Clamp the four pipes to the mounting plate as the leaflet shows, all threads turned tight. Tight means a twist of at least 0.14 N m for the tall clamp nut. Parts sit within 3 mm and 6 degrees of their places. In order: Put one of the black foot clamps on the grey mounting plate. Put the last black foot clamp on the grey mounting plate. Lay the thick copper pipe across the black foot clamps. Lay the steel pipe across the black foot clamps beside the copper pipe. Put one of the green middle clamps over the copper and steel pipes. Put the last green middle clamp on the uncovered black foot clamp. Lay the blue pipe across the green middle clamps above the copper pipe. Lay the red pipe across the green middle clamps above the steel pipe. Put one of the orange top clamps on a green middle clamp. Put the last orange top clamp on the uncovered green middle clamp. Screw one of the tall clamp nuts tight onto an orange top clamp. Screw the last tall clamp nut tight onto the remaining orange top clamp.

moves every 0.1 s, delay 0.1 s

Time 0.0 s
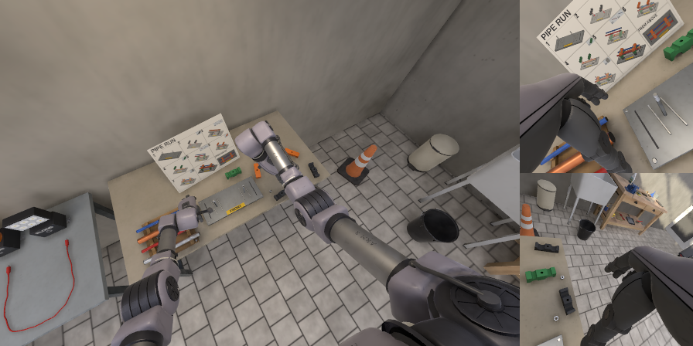C562 R514686353497600506596504474096t515488623i526605624m505606625r484606622l460602603e538628291 L425728321500600500550500413096t515512623i526395624m505394625r484394622l460398603e443625239 E471562

hold
B504497500
B512491500
B518487500
B516488500
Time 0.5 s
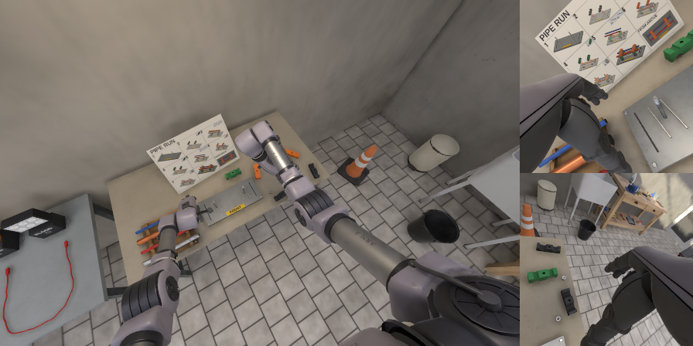C562 R514686353497600506596504474096t515488623i526605624m505606625r484606622l460602603e538628290 L425728321500600500550500413096t515512623i526395624m505394625r484394622l460398603e443625237 E471562

hold
hold
hold
hold
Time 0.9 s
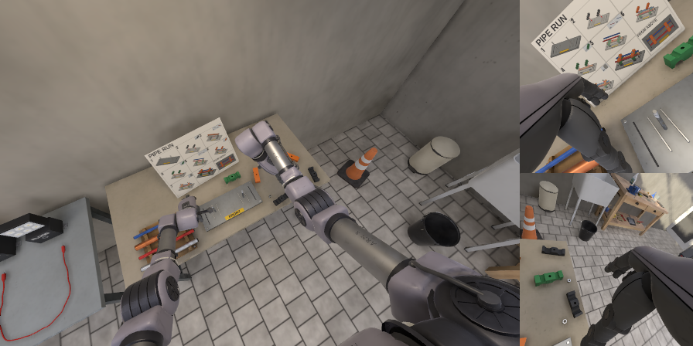C562 R514686353497600505596504474096t515488623i526605624m505606625r484606622l460602603e538628291 L425728321500600500550500413096t515512623i526395624m505394625r484394622l460398603e443625239 E471562

hold
hold
E506500
E527501
E558502
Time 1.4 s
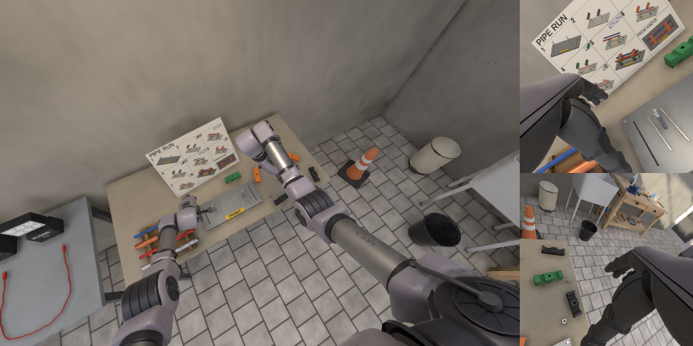C562 R516686353497600506596504473096t515488623i526605624m505606625r484606622l460602603e539628290 L425728322500600500549500413096t515512623i526395624m505394625r484394622l460398603e443625239 E471562

E587503
E601503
E591503
E562502
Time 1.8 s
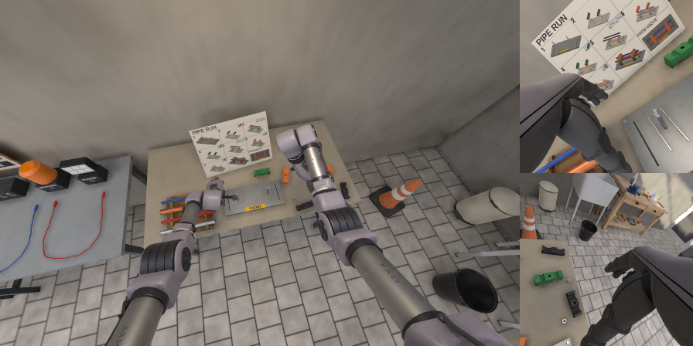C562 R559686339499600506579504439096t515488623i526605624m505606625r484606622l460602603e557628273 L464728344500600500513500401096t515512623i526395624m505394625r484394622l460398603e449625261 E493563

hold
hold
hold
hold
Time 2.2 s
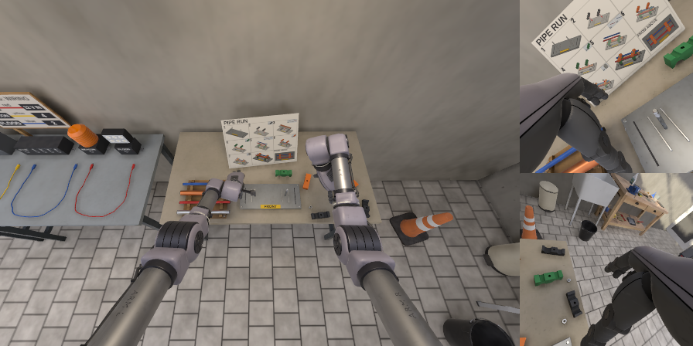C563 R571686332500600506571504430096t515488623i526605624m505606625r484606622l460602603e561628266 L477727348500600500501500400096t515512623i526395624m505394625r484394622l460398603e453625267 E500563

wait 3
Rm500495500r500499500
Rm500471496r502482501l501495503
Rm500447477r504452489l507468506
Ri500499500m500449460r505439461l512441488
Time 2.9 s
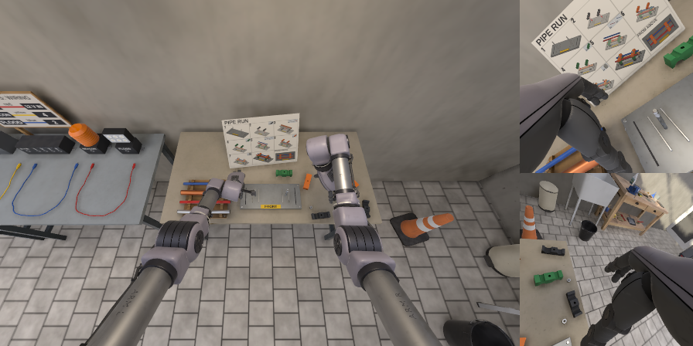C563 R571686332500600506571504430092t515488623i526605624m505585623r485593623l461598605e561628266 L477727348500600500501500400096t515512623i526395624m505394625r484394622l460398603e453625267 E500563

Rm500471457r503459450l510447461
Rm500491473r500485459l505473453
Ri500501500m500499490r500498485
Rm500500497r500500494l500500492
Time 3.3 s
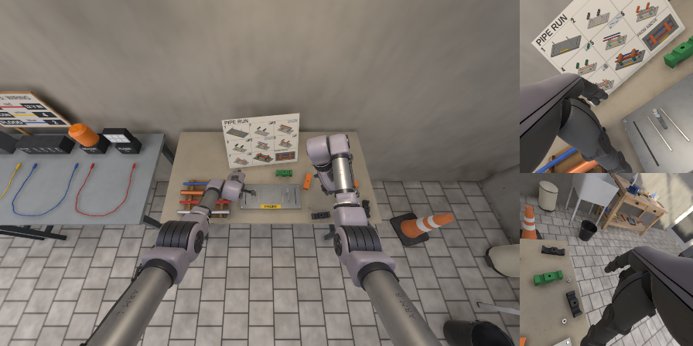C563 R571686332500600506571504430071t515488623i526605624m505544576r489540569l473537563e561628266 L477727348500600500501500400096t515512623i526395624m505394625r484394622l460398603e453625267 E500563

R501501501t500501500i499494501l500500497 L499500500
R506504505503499498500t500504501i499490501 L492501502502497500500e497509492
R512509510506498495500t500507501i499489500r500500499 L483503504505494499500e493515486
R519515516510496492500t500510501i499491500 L470506505509491498500e489517483
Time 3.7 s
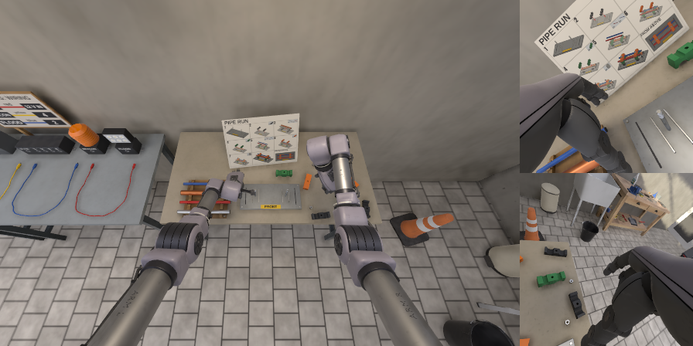C563 R572687333502600509572505431064t515490624i525596626m505544575r489540567l473537560e562627266 L475728349500600502504502400096t515512623i526395624m505394625r484394622l460398603e452626266 E500563

R523518522514494490500t500511500i499491500 L461505507512489498500e485514486
R525517525516493489500t500511500i499490500 L456503507514488497500
R526516524516493489500t500510500i499489500 L454502505515489497500
R527514523515493489500t500510500i499489500 L453500502515491496500
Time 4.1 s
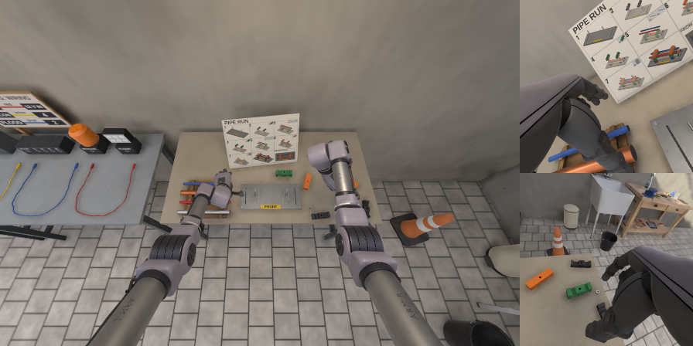C563 R584695344515594531579507439042t515506624i524582626m505544575r489540566l473537560e563627266 L456730352502598522521521405096t515512623i526395624m505394625r484394622l460398603e445634258 E500563

R528512522515493489500t500511500i500495500 L455496501516492495500
R531509520516493488500t500499500i500499500 L456494497515494494500
R533507518516494488500t500507500i499491499m500500499r500500499l500501499 L460492495514496493500
R535506517516494489500t500498500i500499500r500501500l500501500 L461490492513498493500
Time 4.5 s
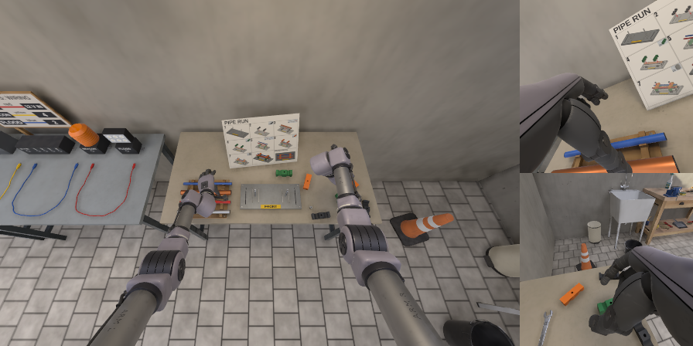C563 R596699353525582551585506448031t515513624i523575625m505544574r489540566l473537559e565627266 L439727352507590542531538413096t515512623i526395624m505394625r484394622l460398603e437640248 E500563

R536504516517494489500t500502500i500500501r500500501 L464488490512500492500
R539503512517493490500t500503500i500503501r500500501 L467488486510501492500
R538504509516492491500t500512499i499489498r500500499l500500499 L471488485508502492500
R532503505513492494500t500503500i500500499m500500501r500500499l500499500 L479490486506503493500e490508476
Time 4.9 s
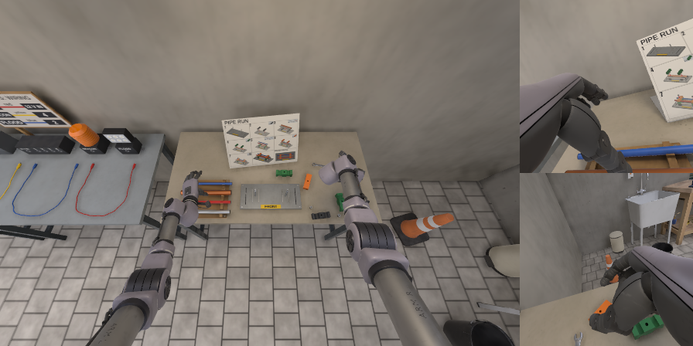C563 R612700359529564571591504458024t515519624i523571626m505544574r489540566l473538559e570624268 L426722347517582554535547419096t515512623i526395624m505394625r484394622l460398603e428644237 E500563

R522501503509494497500 L487491490503503495500e501509479
R518501500506495498500t500497500 L491492492502502497500e502507484
R517500501506495498500 L491492493502501497500
R516501501506495498500e507495503 L490493492501502497500
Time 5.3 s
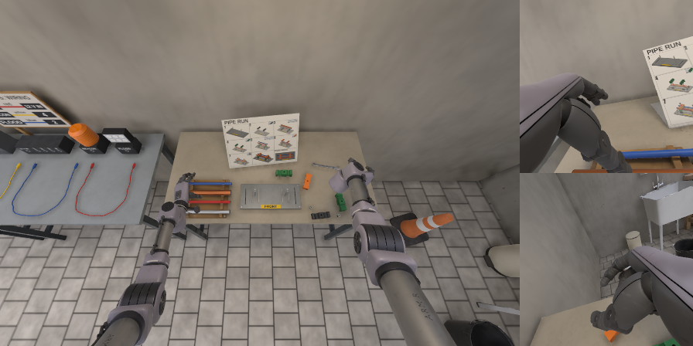C563 R620700361525555580594505467025t515518624i523574625m505544575r489540566l473537560e574626265 L421719343524579557534548419096t515512623i526395624m505394625r484394622l460398603e427647230 E500563

R520501500507494498500e506477519 L490493489501503496500
R524499500508491499500e509477518 L489491487500503495500
R525501497508490500500e513492501 L488490485500504495500
R531502492507488502500e518500493 L488489481498504494500
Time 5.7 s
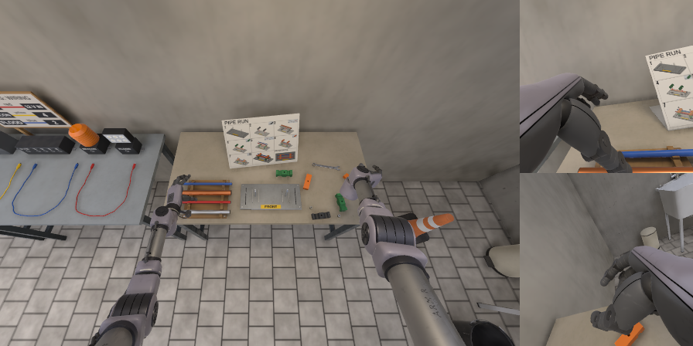C563 R629699361516546588597507479026t515518624i523575625m505544575r489540566l473537560e578620270 L417715338532577555533546418096t515512623i526395624m505394625r484394622l460398603e422647223 E500563

R538501489506485503500 L485487478497505494500
R545499484504482504500 L487485475495505493500
R546500479501482505500 L487485473493504493500
R540500478497484506500 L489486475493503494500
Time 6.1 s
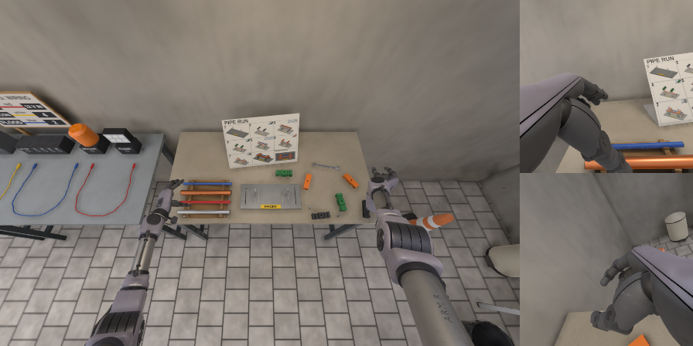C563 R642699357496541591599512499026t515518624i523575625m505544575r489540566l473537560e585621266 L412710329541577549532539413096t515512623i526395624m505394625r484394622l460398603e417647216 E500563

R530498481495487506500e519512476 L492488478493502496500
R522496486494489506500e517511476 L492488482493501496500
R518496485490490506500e518513472 L491487479492500496500
R519491483487490506500e522510469 L492483475490499496500
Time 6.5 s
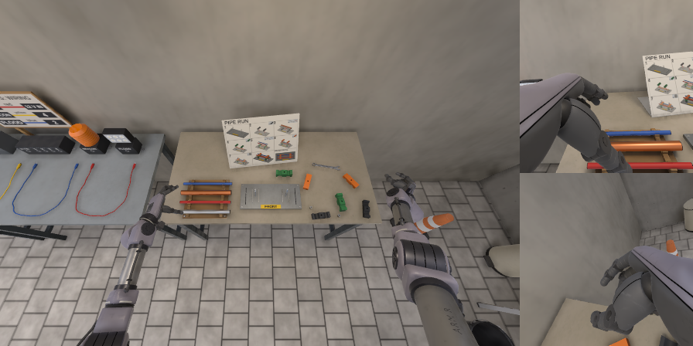C563 R654699348473548584596523518026t515518624i523575625m505544575r489540566l473537560e597627253 L408705319548579539532526409096t515512623i526395624m505394625r484394622l460398603e410645203 E500563

R513489483484493506500 L493482474490498497500
R509484484483497504500 L493480475489497498500
R503480483482502500500 L494479477490495498500
R500478481483506497500 L494477478490493499500
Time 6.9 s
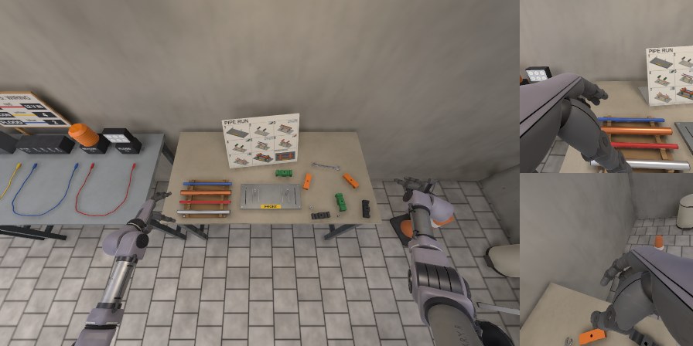C563 R658694342466562570593532517026t515518624i523575625m505544575r489540566l473537560e603629244 L406698309549582529536512407096t515512623i526395624m505394625r484394622l460398603e405642195 E500563

R495477479485509495500 L496475479492492499500
R491477479487511493500 L497473480493491499500
R484477476488513492500 L499471481494489500500
R478480474490514492500 L500470483496488500500
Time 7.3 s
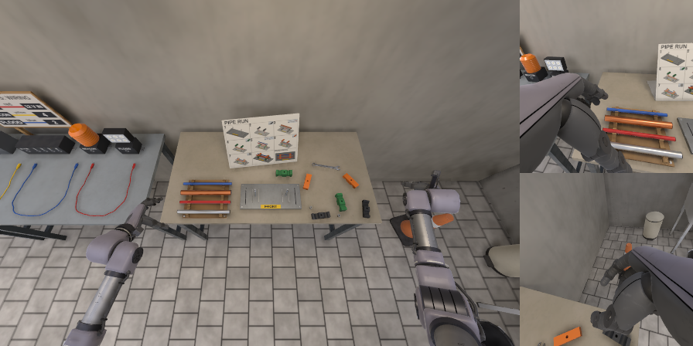C563 R656684331484580558597524495026t515518624i523575625m505544575r489540566l473537560e605635229 L404686299545585526549501413096t515512623i526395624m505394625r484394622l460398603e397635183 E500563

R474480471491515492500 L502469485498488499500
R472481469493515493500 L503469486500489499500
R475483472495513494500 L504473490501491499500
R482487477497511495500 L504479492501492499500
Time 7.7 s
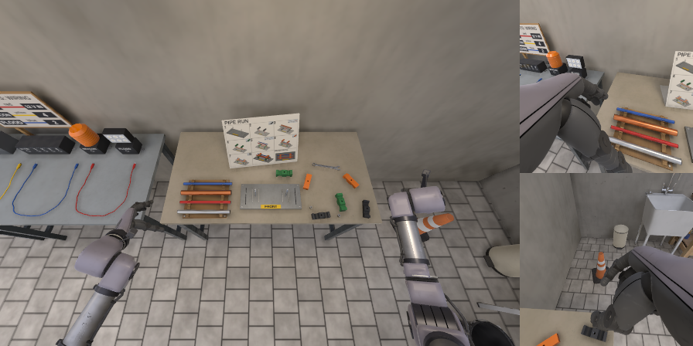C563 R647676318504586551596511473026t515518624i523575625m505544575r489540566l473537560e601640221 L405673294541585532562500421096t515512623i526395624m505394625r484394622l460398603e391628177 E500563

R490492487 L503487496501495499500
R496498496499502500500 L501495498
hold
hold
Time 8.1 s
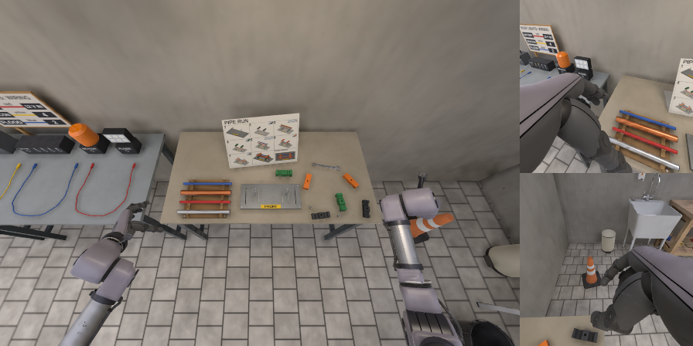C563 R644674314510586549594509467026t515518624i523575625m505544575r489540566l473537560e599641219 L406670293540585535565500424096t515512623i526395624m505394625r484394622l460398603e390626176 E500563

R499501500500500500500
hold
R500502500 L500501501
R500505500e500505500 L500504500e499504500
